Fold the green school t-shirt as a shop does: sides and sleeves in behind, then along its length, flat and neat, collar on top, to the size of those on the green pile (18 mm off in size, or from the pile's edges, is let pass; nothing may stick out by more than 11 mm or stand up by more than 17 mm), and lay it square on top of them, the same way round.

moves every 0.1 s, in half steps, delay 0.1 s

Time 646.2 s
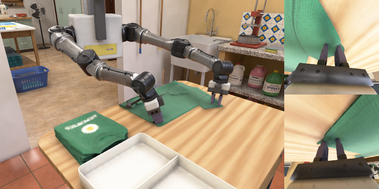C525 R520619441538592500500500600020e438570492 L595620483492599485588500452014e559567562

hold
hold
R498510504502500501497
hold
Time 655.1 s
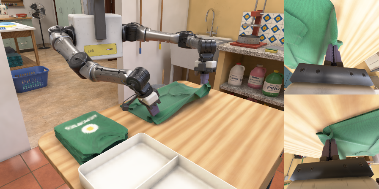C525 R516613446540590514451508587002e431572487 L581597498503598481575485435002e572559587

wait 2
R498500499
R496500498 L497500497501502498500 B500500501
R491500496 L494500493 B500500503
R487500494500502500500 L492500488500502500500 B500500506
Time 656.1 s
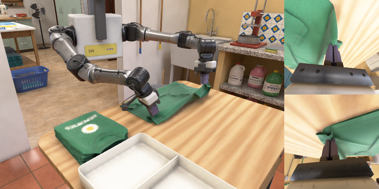C525 R515613446540590514451508587002e429575484 L581597497503598482575485435002e571559587

R465500480500506500500 L477500466500508500500 B500500516
R461500480500506500500 L474500464500508500500 B500500518
R459500478500508500500e455510478 L472500460500508500500 B500500519
R456500476500508500500e456506476 L471500457500508500500 B500500520
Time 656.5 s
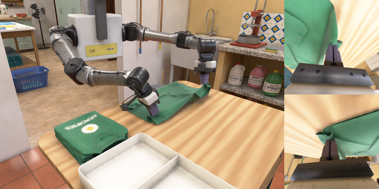C525 R515613446540590514451509587002e426578480 L581597497503598482574485435002e569559586

R453500473502508501500 L469500454498508499500 B500500521
R451500473502508501500 L468500453498508499500 B500500522
R450502474500510500500 L467500451500508500500 B500500523
R449502472500510500500 L465500451500510500500 B500500523
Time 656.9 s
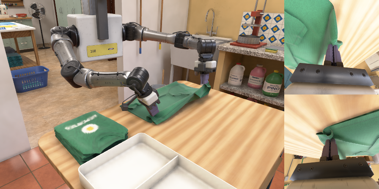C525 R515613446540591514451508587002e424580475 L581597497503598481575485435002e565559586

R449500471500510500500 L464500450500510500500e477490451 B500500524
R449500472500508500500 L465500449500510500500 B500500524
R450500474500508500500 L466498451500510500500 B500500523
R450500473500508500500 L466500452500508500500 B500500522
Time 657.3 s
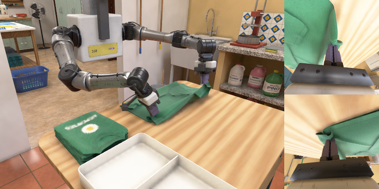C525 R515613446540590514451508587002e422583471 L581597497503598481574485435002e561558585

R452500473500510500500 L465500453500508500500 B500500522
R453500475500508500500 L469500455500510500500 B500500522
R457500477500508500500 L472498459500508500500 B500500520
R460500479500508500500 L473500461498508499500 B500500519
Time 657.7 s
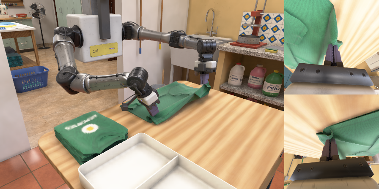C525 R515613446540590514451508587002e421585468 L581597497503598481574486435002e557558584

R462500480500506500500e464498487 L474500463499506499500 B500500517
R466500480500506500500 L477500469500506500500 B500500516
R473500483500506500500 L481500471500506500500 B500500514
R477500486 L484500473500504500500 B500500512
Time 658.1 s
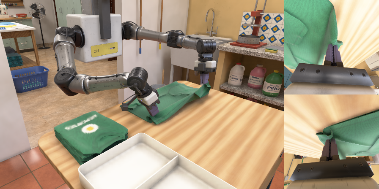C525 R516613445540590514451508587002e421585465 L581597497503598481575485435002e553557583

R479500490500502500500 L487500479500504500500 B500500509
R483500492500504500500 L490500484 B500500507
R487500493 L492500489501502499500 B500500505
B500500503
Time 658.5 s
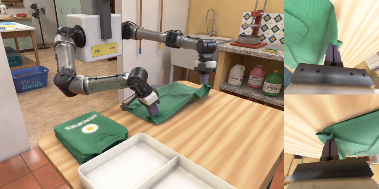C525 R515613446540590514451508587002e420585464 L581597497503598481575485435002e551557582

R499500499
L500500500
hold
hold
hold
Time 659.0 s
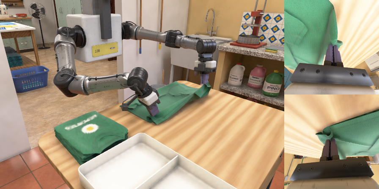C525 R515613446540590514451508587002e420585464 L581597497504598482575485435002e551557582

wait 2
R501500499500502503500
R503500497500504506500
R506502494500506508500
R506504492498510513500
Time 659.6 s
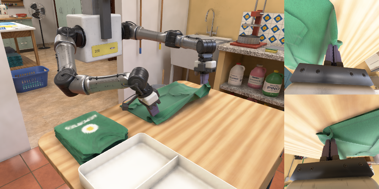C525 R516613445538591513452507588002e422584464 L581597497504598482575485435002e551557582

R507504493497512514500
R507504493497512514500
R506506492498510516500
R507506493498512516500
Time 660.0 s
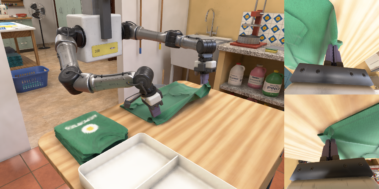C525 R517614443529595509459504591002e428582465 L581597497504598482575485435002e551557582

R507506493498512516500
R506508494498512516500
R504506493498512516500
R503506494496510516500
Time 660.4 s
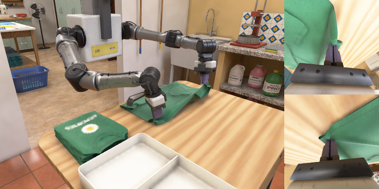C525 R519615442517598506468500595002e435579467 L581597497504598482575485435002e551557582

R503508494496510516500
R504510496496510516500
R503510494496510516500
R501510496497508514500
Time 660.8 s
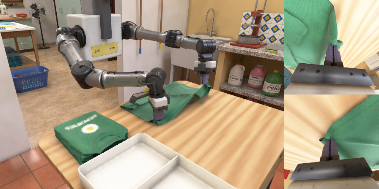C525 R519617441507600502475500597002e441576470 L581597497504598482575485435002e551557582

R501506496498506510500
R500506497499504507500
hold
R500502500499502501500
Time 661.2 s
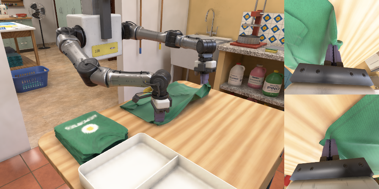C525 R520619440500600500479500598002e444575472 L581597497504598482575485435002e551557582

hold
hold
hold
R500500500500500500537
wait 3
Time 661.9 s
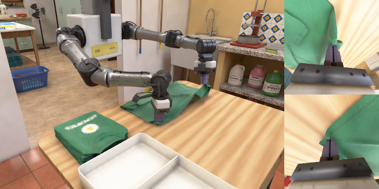C525 R520619440500600500479500598006e444575472 L581597497504598482575485435002e551557582

hold
hold
hold
hold
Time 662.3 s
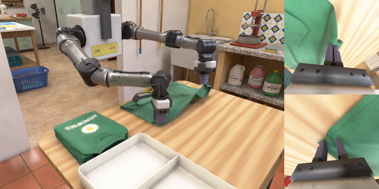C525 R520619440500600500480500598039e444575472 L581597497504598482575485435002e551557582

hold
hold
hold
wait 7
R500504497
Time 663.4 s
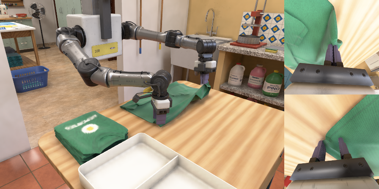C525 R520619440500600500480500598039e444575472 L581597497504598482575485435002e551557582

R500508497
hold
R500502500
hold
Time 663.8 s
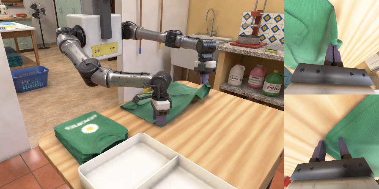C525 R520620440500600500480500598039e444576472 L581597497504598482575485435002e551557582

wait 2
R500504500
R500508500
R500508500
R500508500
hold
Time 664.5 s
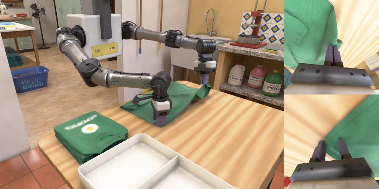C525 R520620440500600500479500598039e445576472 L581597497504598481575485435002e551557582

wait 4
R499508501500500500490
R499508501500500500490
R499508501500500500490
R499510501500500500490
hold
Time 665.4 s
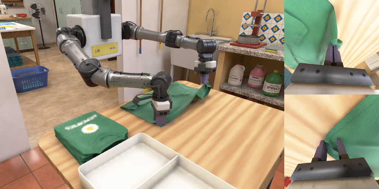C525 R520620440500600500479500598026e444576472 L581597497504598481575485435002e551557582

R497508500
hold
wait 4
R499508501501500501490
hold
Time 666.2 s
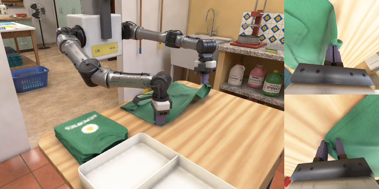C525 R520620440500600500479500598025e445576472 L581597497504598481575485435002e551557582

R497508500500500500500
hold
hold
hold
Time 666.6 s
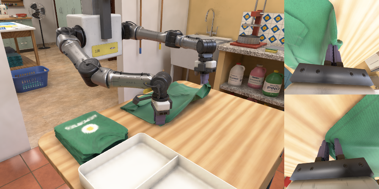C525 R520620440501600500479500598016e445576472 L581597497504598481575485435002e551557582

R497508503500500500497
hold
hold
R499510501
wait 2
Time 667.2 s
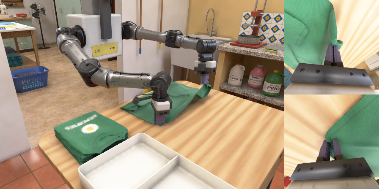C525 R520620440501600500479500598014e444576472 L581597497504598481575485435002e551557582

R499508501501500501493
R499508501501500501493
R499508501500500500493
hold
hold
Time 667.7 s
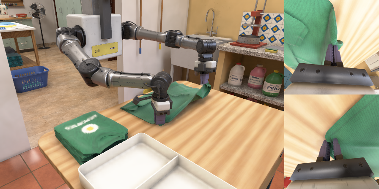C525 R520620440501600500479500598010e445576472 L581597497504598481575485435002e551557582

hold
hold
R497510500
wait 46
R496508501500498500500 L497498503
R496504501500494497500 L493496507
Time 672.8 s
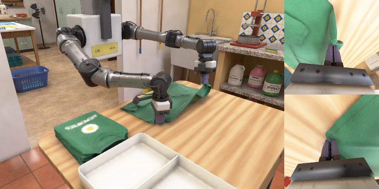C525 R520620440501600500479500598005e444576472 L581597497504598481575485435002e551557582

R497500503499490496500 L490496510500500497500
R497496503499488493500 L487496513499502496500
R497490500499486490500 L484494513
R497488500497486489500 L484494515499502499500
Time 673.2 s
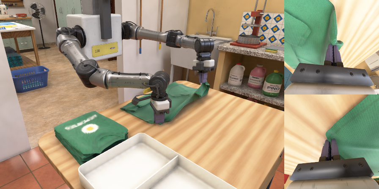C525 R519619440506600500470502595005e441577470 L578596500506598481574483435002e554557587

R499488501499484490500 L481498515500502497500
R497490503499484490500 L481500518499502496500
R497490503500484489500 L479500518499504496500
R496492504502484490500 L480500520500504497500
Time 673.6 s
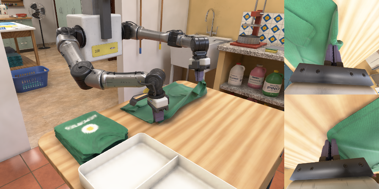C525 R519617440513599500460506592005e436579468 L575595503508598480572480434002e557558593

R496490504500484492500 L480502520500504497500
R496492504499484490500 L480502520499504496500
R496492504500484492500 L480502520499504496500
R494494506500482492500 L479504518500504497500
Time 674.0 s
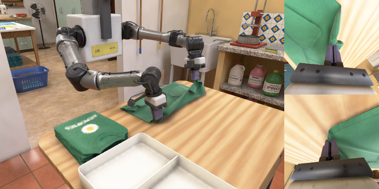C525 R518615441520598502450509586005e431580466 L570596507510597479570478432002e559559598

R494494506499482493500 L480506520500504497500
R493494507499482493500 L479508518499504496500
R493494507499482493500 L477510520499504496500
R491496506499484496500 L479512521500504494500e508496523
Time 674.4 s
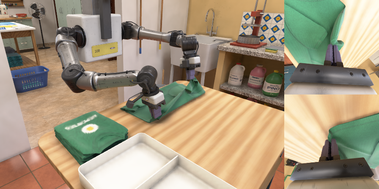C525 R517613443526596504438513577005e427581465 L565597512513597478566475430002e561561603

R491498508497482497500 L480512520500504494500e507498518
R494498508497482497500 L481510518499504496500
R493500507497482497500 L480514517500506497500
R490500507494482497500 L481516518501506496500
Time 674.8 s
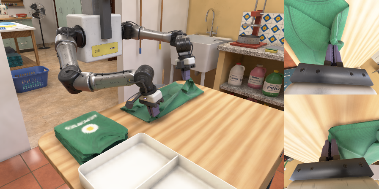C525 R515613444527596506430516569005e425582464 L561599515516596477564472428002e562561607

R491500508494482497500 L483516517500504494500
R493500507493482499500 L483516514499504496500
R494502506492482500500 L484516513499504496500
R494504506492484500500 L487518513499504496500
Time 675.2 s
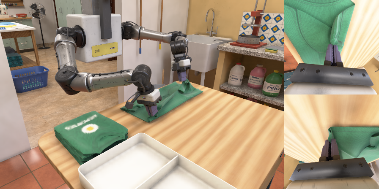C525 R513613446528596504420521557005e422582463 L557603519519595476560470426002e563563610

R493504507493484501500e489494494 L486518511499504496500
R493504507493484501500 L486518511
R496504504492484500500 L489518508501502496500
R496504504490484498500 L491518508500504494500
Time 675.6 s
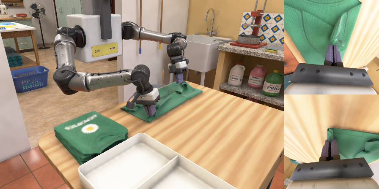C525 R512614447527596502415523547005e420582462 L554607521520595475557468425002e563565612

R496506504490484498500 L491518508499504496500
R496508504489484500500 L490520507499504496500
R497508503489484500500 L491520506500504494500
R497506503490484498500 L493518504
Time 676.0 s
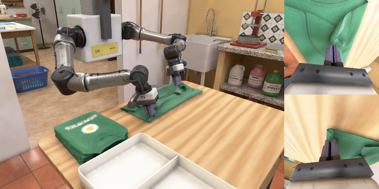C525 R511615448528596498410527534005e418582462 L552611523523594474554465423002e563567613

R497506503492486500500 L496516504499502496500
R499506501492488500500 L497516503499502496500
R499506501493490499500 L497514503500502497500
R497504500494492500500 L497510500
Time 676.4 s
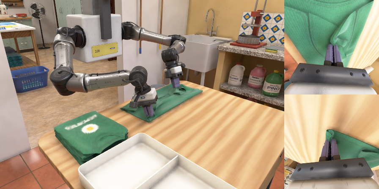C525 R511616449529595494407530523005e417583462 L551615523526593473552464423002e563569614

R499502499
hold
hold
hold
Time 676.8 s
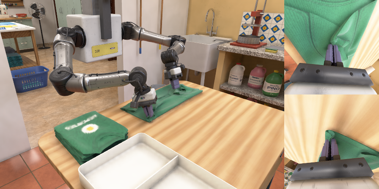C525 R511617449529595493407530520005e416583462 L551615523526593473551464422002e563569614

hold
R500500500500500500520 L500500500500500500522
hold
hold
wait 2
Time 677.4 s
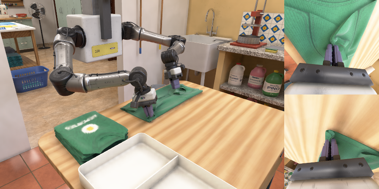C525 R511617449529595493407530520010e416583462 L551615523526593473551464422014e563569614

hold
hold
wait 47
R499496501500502503500 L499496501
R496492501499502507500 L497494503503500503500
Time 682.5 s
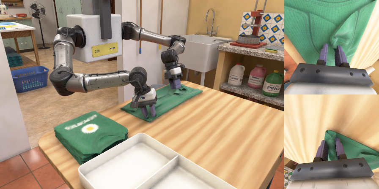C525 R511617449529595493407530520025e417582462 L551615523526593473551464422024e563569614

R496488501497502511500 L497490503504498504500
R499484501496504513500 L497486503506498506500
R500482500494506517500 L499484501507498507500
R500484500496506518500 L500484500507496510500
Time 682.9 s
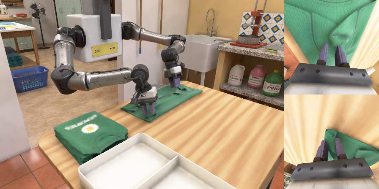C525 R510614449521597490405523522025e420579462 L550613524523595477553468422024e563568613

R501484501500508514500 L501484499508494511500
R503484500504512510500 L503486494508490511500
R510486499507514507500 L507488487510488513500
R516486496507514504500 L513488482511488511500e493484470
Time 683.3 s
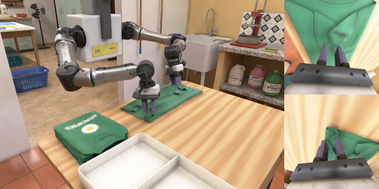C525 R510611449510599490405513529025e426576463 L551610523516597484560478423024e562566609

R520488495507514504500 L519488479511490511500
R520490495507512504500 L519490479508492511500
R517494497504510504500 L516494482506492509500
R511496497503508503500 L510496487504494504500
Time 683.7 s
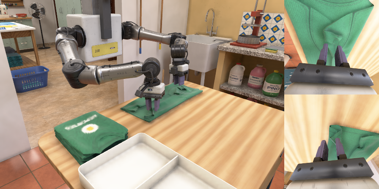C525 R514608448506600494408508538025e433574465 L554607519508599492567489427024e561564603

L504498493
L500500497501500501500
hold
hold
